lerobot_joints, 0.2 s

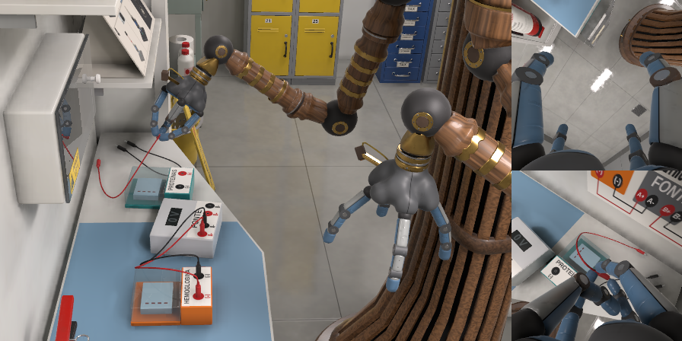R joints 61 12 -46 119 28 -89 106, 693 -337 167, 62 20 -76, -19 -90 -39, 0, tips 0 35 122, 10 -1 178, 0 45 179, -11 -1 178. L joints -76 -63 103 144 82 -113 106, 372 455 317, 9 -5 -99, -31 -95 2, 195, tips 0 110 179, 110 0 179, 0 -110 179, -110 0 179. Torso joints 484. Base. Camera 911 1438 1127, -23 -82 -52, -97 25 3
{"right_j1.pos": 61.1, "right_j2.pos": 11.6, "right_j3.pos": -46.3, "right_j4.pos": 118.7, "right_j5.pos": 27.6, "right_j6.pos": -88.6, "right_j7.pos": 105.8, "right_grip.pos": 0, "right_thumb_x.pos": 0.0, "right_thumb_y.pos": 34.7, "right_thumb_z.pos": 121.7, "right_index_x.pos": 10.3, "right_index_y.pos": -0.8, "right_index_z.pos": 178.2, "right_middle_x.pos": -0.4, "right_middle_y.pos": 45.0, "right_middle_z.pos": 178.9, "right_ring_x.pos": -10.6, "right_ring_y.pos": -0.7, "right_ring_z.pos": 178.3, "left_j1.pos": -75.8, "left_j2.pos": -62.8, "left_j3.pos": 102.5, "left_j4.pos": 143.5, "left_j5.pos": 82.0, "left_j6.pos": -113.0, "left_j7.pos": 106.0, "left_grip.pos": 100, "left_thumb_x.pos": 0.0, "left_thumb_y.pos": 109.8, "left_thumb_z.pos": 178.8, "left_index_x.pos": 109.9, "left_index_y.pos": 0.0, "left_index_z.pos": 178.8, "left_middle_x.pos": 0.0, "left_middle_y.pos": -109.8, "left_middle_z.pos": 178.8, "left_ring_x.pos": -109.8, "left_ring_y.pos": 0.0, "left_ring_z.pos": 178.8, "t1.pos": 484.3, "forward.pos": 0.0, "left.pos": 0.0, "turn_left.pos": 0.0}

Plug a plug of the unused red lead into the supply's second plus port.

{"right_j1.pos": 61.3, "right_j2.pos": 7.1, "right_j3.pos": -44.3, "right_j4.pos": 121.6, "right_j5.pos": 33.7, "right_j6.pos": -91.0, "right_j7.pos": 109.4, "right_grip.pos": 0, "right_thumb_x.pos": 0.0, "right_thumb_y.pos": 34.4, "right_thumb_z.pos": 121.3, "right_index_x.pos": -2.4, "right_index_y.pos": -0.9, "right_index_z.pos": 170.5, "right_middle_x.pos": -0.5, "right_middle_y.pos": 44.9, "right_middle_z.pos": 179.0, "right_ring_x.pos": 2.1, "right_ring_y.pos": -0.8, "right_ring_z.pos": 170.7, "left_j1.pos": -75.8, "left_j2.pos": -62.8, "left_j3.pos": 102.5, "left_j4.pos": 143.6, "left_j5.pos": 82.0, "left_j6.pos": -113.0, "left_j7.pos": 106.0, "left_grip.pos": 100, "left_thumb_x.pos": 0.0, "left_thumb_y.pos": 109.8, "left_thumb_z.pos": 178.8, "left_index_x.pos": 109.9, "left_index_y.pos": 0.0, "left_index_z.pos": 178.8, "left_middle_x.pos": 0.0, "left_middle_y.pos": -109.9, "left_middle_z.pos": 178.8, "left_ring_x.pos": -109.9, "left_ring_y.pos": 0.0, "left_ring_z.pos": 178.8, "t1.pos": 484.3, "forward.pos": 0.0, "left.pos": -0.1, "turn_left.pos": 0.0}
